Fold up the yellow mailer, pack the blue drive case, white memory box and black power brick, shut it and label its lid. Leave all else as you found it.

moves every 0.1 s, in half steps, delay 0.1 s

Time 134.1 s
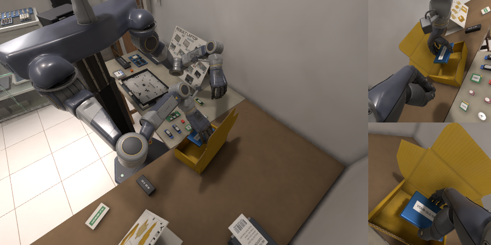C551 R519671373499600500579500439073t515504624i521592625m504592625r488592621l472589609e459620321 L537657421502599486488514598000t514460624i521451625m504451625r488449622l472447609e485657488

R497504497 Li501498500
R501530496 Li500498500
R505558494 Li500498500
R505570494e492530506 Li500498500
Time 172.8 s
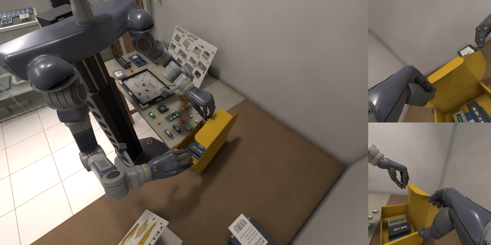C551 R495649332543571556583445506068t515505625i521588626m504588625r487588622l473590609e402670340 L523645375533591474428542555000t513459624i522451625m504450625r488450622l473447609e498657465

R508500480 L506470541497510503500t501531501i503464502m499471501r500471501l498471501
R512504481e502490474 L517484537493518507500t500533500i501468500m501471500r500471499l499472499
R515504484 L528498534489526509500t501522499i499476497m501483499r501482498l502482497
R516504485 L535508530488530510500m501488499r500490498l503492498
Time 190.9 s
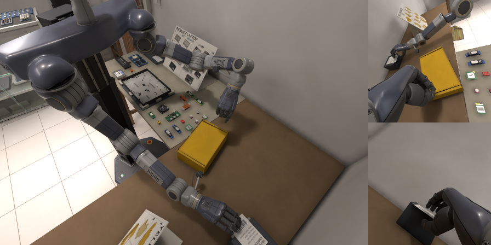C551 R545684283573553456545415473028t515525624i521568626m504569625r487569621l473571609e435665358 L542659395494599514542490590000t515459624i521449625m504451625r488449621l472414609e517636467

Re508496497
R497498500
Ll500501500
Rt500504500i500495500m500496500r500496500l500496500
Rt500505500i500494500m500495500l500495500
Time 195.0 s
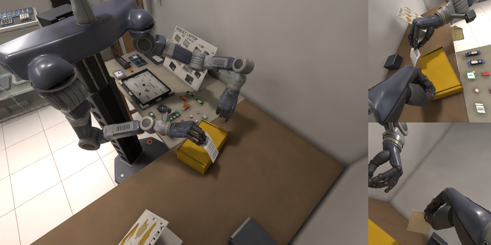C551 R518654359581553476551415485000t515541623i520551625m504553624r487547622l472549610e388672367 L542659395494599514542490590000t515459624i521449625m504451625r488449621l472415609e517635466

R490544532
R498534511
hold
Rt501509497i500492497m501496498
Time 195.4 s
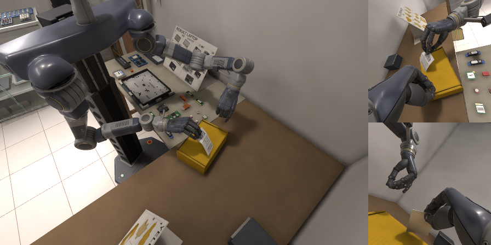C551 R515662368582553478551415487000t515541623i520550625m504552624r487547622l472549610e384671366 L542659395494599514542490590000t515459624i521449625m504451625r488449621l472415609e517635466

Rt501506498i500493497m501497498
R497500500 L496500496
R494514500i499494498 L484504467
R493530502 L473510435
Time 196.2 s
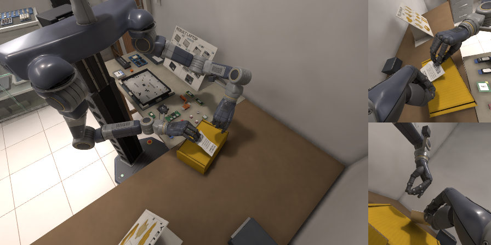C551 R514669368582553478551415487000t515540623i521550626m504552624r487547622l472549610e382671366 L535662379493599515542489590000t515459624i521449625m504451625r488449621l472415609e518635457

R486526509 L468532446
R486524509 L473536462
R486524509 L475540474
R485522508 L476542478
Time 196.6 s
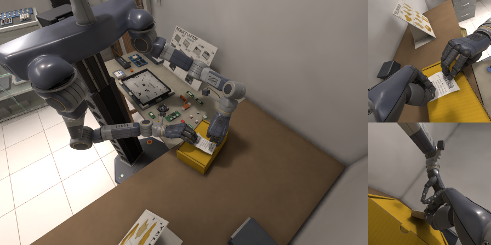C551 R511676371582553479552415487000t515540623i521550626m504552624r487547622l472549610e379670366 L528670366493599515541489590000t515459624i521449625m504451625r488449621l472415609e516638448

R489514506 L484540488
L494536497
L499532501
Rt501506498i500495498m500498499 L499528501
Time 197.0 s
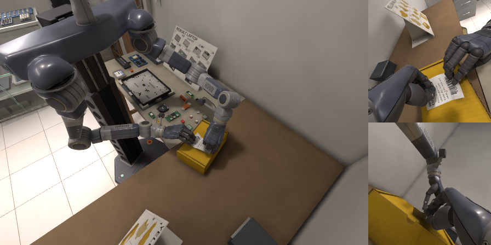C551 R509678371582553479552415487000t515540623i521550626m504552624r487547622l472549610e378670366 L526679364493599515541489591000t515459624i521449625m504451625r488449621l472415609e513642448

Rt500502499i500498499m500499499 L497516500
Rt500500499i499500500m500502501r500501500l500501500 L499512501i500501500m500499501
Rt500499500i500502500m500504501r500502500l500502500
Rt500498500i500504500m500505501r500504500l500504500
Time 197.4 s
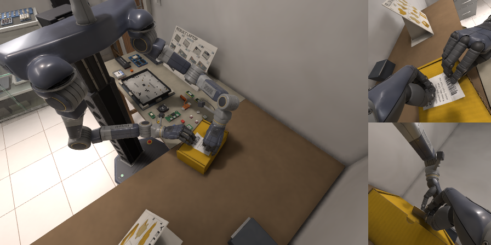C551 R509679371582553479551415487000t515538624i521551626m505551623r487548622l473549610e378670366 L526681363494599514541490591000t514460624i521451625m504453623r488451621l472415609e513643447

Rt501497500i500506500m500505500r500505500l500505500
Rt501492500i500511500m500508501r500515500l500512500
Rt501491500m500507501 Lt500496499i500499500
Rt500492500r500508500l500506500
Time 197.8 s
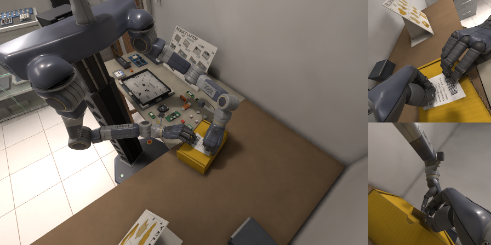C551 R509678372582553479552415487009t515533624i520557626m505557624r487555621l473556610e378670366 L526681363494599514541490591000t514460624i521451625m504453623r488451621l472415609e513643447

Rt500494500m500503501r500503500l500505500
Lt501494498i500501500
Lt502488495i500504498m500500501l500501500
Lt502483493i499507497m500502499
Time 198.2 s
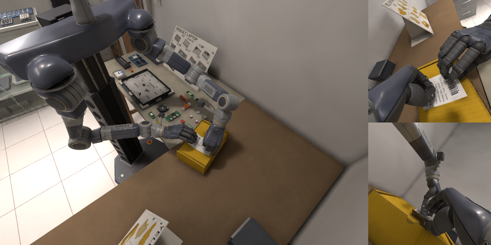C551 R509678371582553479551415487021t515527624i521563626m504563625r487564621l473565610e378670366 L526681363494599514541490591000t514460624i521451625m504453623r488451621l472415609e513643447

Rt499497501 Lm500501500l500501500
Rt499498501 Lm500501500l500501500
Lt503484495i499508497
Ll500501500
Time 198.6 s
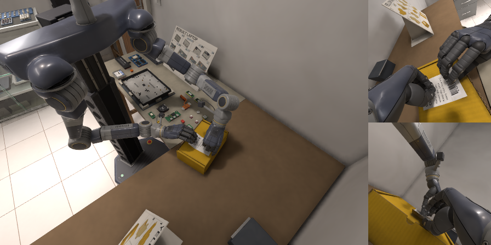C551 R509678372582553479551415487021t515527624i521563626m504563625r487564621l473566610e378670366 L526681363494599514541490591000t514458623i521451625m504453623r488451621l472417609e513643447

Ll500501500
Lt502492497i499503499m500499501
R494498503t499498501 Lt501499499i500499500m500498502
R489494506
R485492511
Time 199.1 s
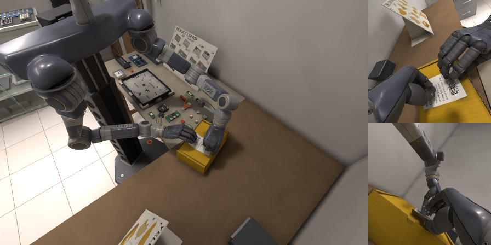C551 R509678372582553479552415487021t515527624i521563626m504563625r487564621l473566610e378670366 L526681363494599514541490591000t514459624i521451625m504453623r488451621l472418609e513643447

R481490512
R478488515 Lt501495498i500501500m500498501
R481490512t501504500 Lt501488496i499504499m500499501l500501500
R481490512t501504499 Lt502483493i499507497m500501499
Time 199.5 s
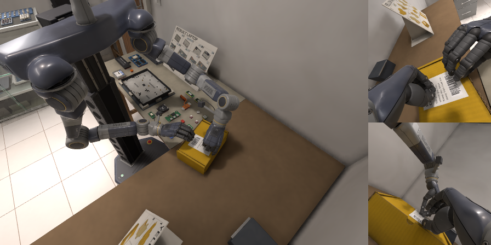C551 R506677374582553479552415487022t514526625i521563626m504563626r487564621l473566610e375668366 L526681363494599514541490591000t514460624i521451625m504453623r488451621l472418609e513643447

R478488515t501504499 Lt502484494m500501500
R484490512 Li499507497l500501500
Lt503485495
Lt502488496i499506498
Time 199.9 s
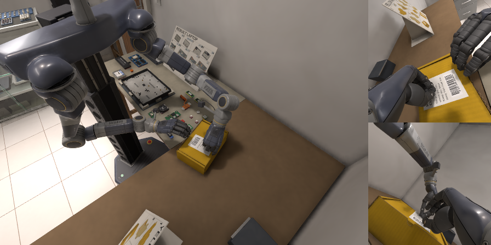C551 R502674377582553479552415487018t515530624i521563626m504563626r487564621l473566610e371667366 L526681363494599514541490591000t514458623i521451625m504453623r488451621l472419609e513643447

Lt501497499i500501500m500498501
Lt501499499i500499500
Lm499497502
R500500500
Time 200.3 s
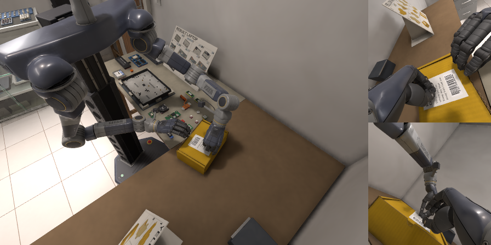C551 R502674377582553479552415487018t515530624i521563626m504563626r487564621l473566610e372667366 L526681363494599514541490591000t514460624i521451625m504453623r488451621l472419609e513643447

hold
Lt500498499
R500500500
Lm500498501
hold
R491496492500498503500 L494510497
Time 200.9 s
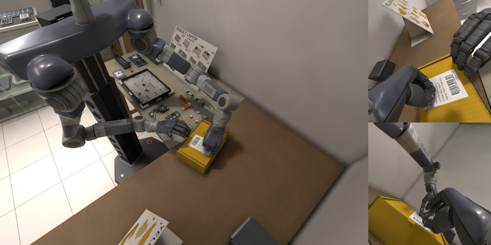C551 R502674377582553479552415487018t515530624i521563626m504563626r487564621l473566610e372667366 L526681363494599514541490591000t514460623i521451625m504453623r488451621l472419609e513643447

R476490476502490507500 L485510481e502494486
R464484462502484510500 L480510474m500498502
R460482455502482510500 L484510479501502501500t501494499i500499501
R460482455502482513500t500492500i500507500m500508500r500507500l500508500 L494510495t502488496i500502499m500499501l500501500
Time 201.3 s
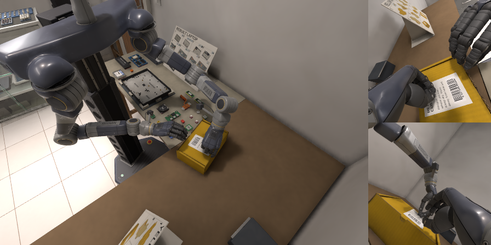C551 R496672371580558486557419491018t515530624i521563626m504563626r487564621l473566610e365664367 L524681360494599514541490591000t514461624i521453624m504454623r488452620l472419609e514641445

R464482453502482513500t500484500i500516500m500516500r501510500l500515500 L509510517t503482494i500505498m500500501
R468480452500484511500t500477500i500523500m500521500r501517501l498522499 L521510533
R470480453501486511500t500474500i500526500m500524500r500523501l500521498 L526512543i499507497m500501500l500501500
R474480452501488511500t500475500i500524500m500526500r500522501l500520495e485490492 L526514548t501491497i497509497m500502500r499503500
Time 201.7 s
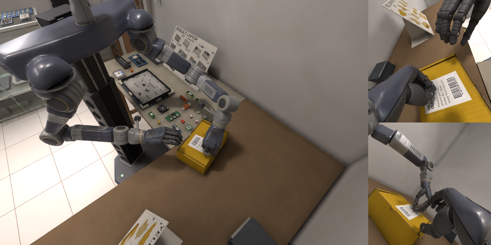C551 R488668360576565497565424498055t515512625i521583626m504582626r488578622l472585609e356658365 L526681362493599513542491590000t515454622i524447626m504452624r488450621l472420609e514642446

R477480452501490511500r500517499e496498502 L523514548t501494498i497507497m500501500r500499500
R478480450498490511500t500490499r500513499l500509496 L509514546t501493498i497508497l500501500
R479480449498490511500i500503499r500509499 L488514543t501492497
R481478447501490511500 L472514534t501492497i499511496m501502499
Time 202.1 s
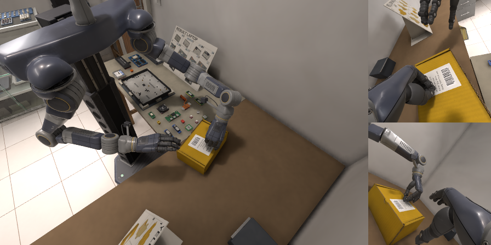C551 R483664349570572504572430504096t515490624i521602625m504604626r488601622l472602604e355657363 L528681370493599513542491590000t515454623i521447626m504452624r488449621l472421609e513643452

R479478449500488511500 L464514521t501498499i500506498m500499500l500501500
R483482460500492508500r500501500 L461512505t500501500i501503499
R489492479499496504500 L463512485t500501500e495504493
L466512469t500500499m500498501e501498482
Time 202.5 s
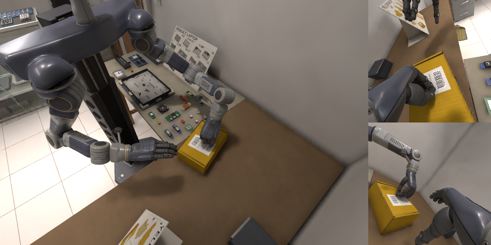C551 R479660340564576508576435509096t515489623i521604625m504604626r488605622l472602603e361662363 L522681372494599514541490590000t514458623i521450625m504453624r488450621l472422609e510647456

L469510463i500499500l500501500
L469510463t500499499r499499501
L469510466
R500500500 L465510479i501498501
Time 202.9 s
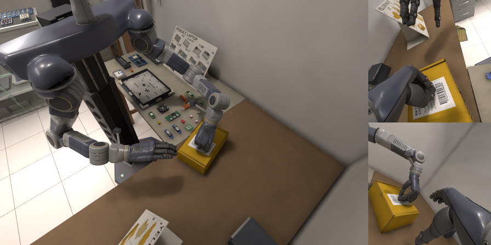C551 R479660340564577508576436510096t515489623i521604625m504604626r488605622l472602603e361662363 L516681365494599514542490590000t514459623i521451625m504453623r488451620l472423609e511646451

L462508503t500499499m499496502
L461508522t500500499
L467510533i500498501
L485510537t499500500
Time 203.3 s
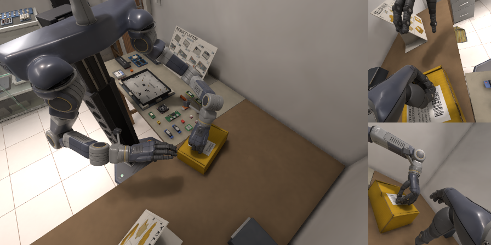C551 R479660339564577508576436510096t515489623i521604625m504604626r488605622l472602603e361662363 L509681365494599514542490590000t515459622i522450625m504452624r487450621l472423609e509648451

L505508542i500499500m500498501
L519510544m500499501e497502530
L526510543t500494498i500503498m500501500l501501500
L529510545t500497499i499506498m500502500r500503500
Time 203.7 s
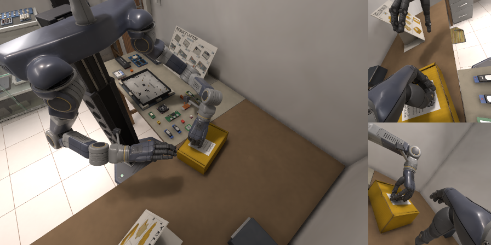C551 R479660339564576508576436510096t515489623i521604625m504604626r488605622l472602603e361662363 L510681372493599513542491590000t514459622i523444627m504450625r487450621l472423609e507650458

L531514550t500496499i498512496m501501499r500499500
L527502544t500497499i497514496m501502499r500499500
L517476526t499499500m501502500r500502500
L506452511501500499500t499502501i499502500m500499501r500501501
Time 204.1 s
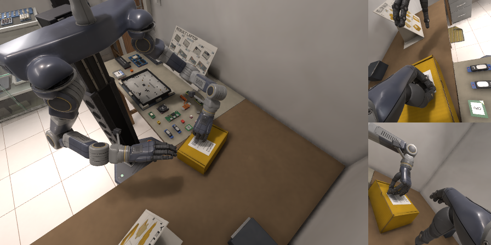C551 R479661339564577508576436510096t515489623i521604625m504604626r488605622l472602603e362662363 L516681380493599514542490590000t515457622i522449625m504451624r487450621l473424609e506651463

L502442510500498497500t499514502i501488502m500492501r499491502l500498500
L510446525497496497500t499529502i501472502m499474502r499473502l500492500
L528456550493490496500t500532501i500472500m500465501r499467500
L538466568490484496500i499477497m500475499r500475499e484502556
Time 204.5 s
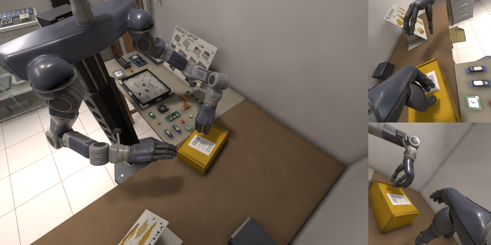C551 R479660339564577508576436510096t515489623i521604625m504604626r488605622l472602603e361662363 L518669384494599512539491592028t513476624i523432629m504435627r486434624l472418609e509648464

L541470573489484498500m500488498r500488498
L543472575489484498500t501503500m500497499r501496499l500497500
L541474573488484495500r501498499
L540472572488484495500
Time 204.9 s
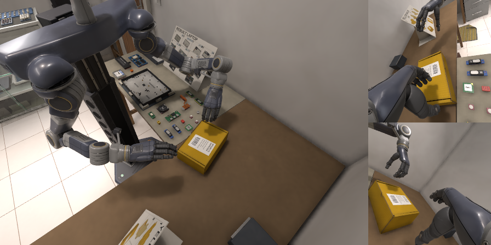C551 R479660340564577508576436510096t515489623i521604625m504604626r488605622l472602603e361662363 L529662402497600501525500597061t514492624i522415625m504416625r487416622l472414609e502650479

L540472572490484496500t500499500
L534478558493488496500t500499500i499500500
L517490529e495494517
Le502494510
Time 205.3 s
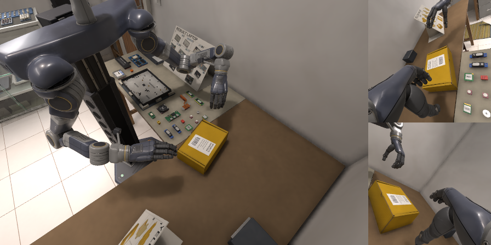C551 R479660340564577508576436510096t515489623i521604625m504604626r488605622l472602603e361662363 L536657413499600495517505598061t515492624i521415625m504416625r487415621l472413609e499650484

L497500497500500500500
L496498499
hold
hold
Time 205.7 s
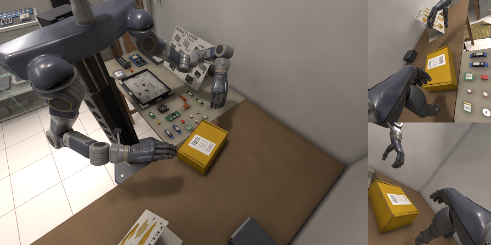C551 R479660340564577508576436510096t515489623i521604625m504604626r488605622l472602603e361662363 L536657413499600495517505598061t515491624i521415625m504416625r487415621l472413609e499650485

R496500502 L497498503
hold
hold
hold
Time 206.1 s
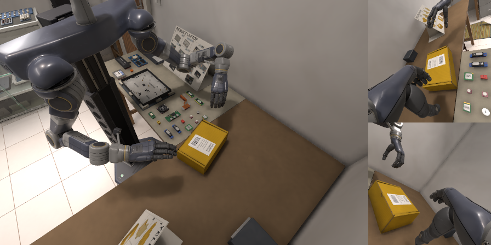C551 R479660340564577508576436510096t515489623i521604625m504604626r488605622l472602603e361662363 L536657414499600495517505598061t515491624i521415625m504416625r487415621l472413609e498650485

hold
hold
hold
hold
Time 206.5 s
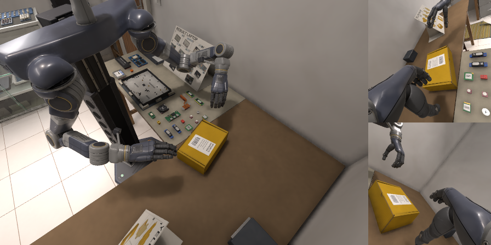C551 R479660340564577508576436510096t515489623i521604625m504604626r488605622l472602603e361662363 L536657414499600495517505598061t515491624i521415625m504416625r487415621l472413609e499650485

hold
hold
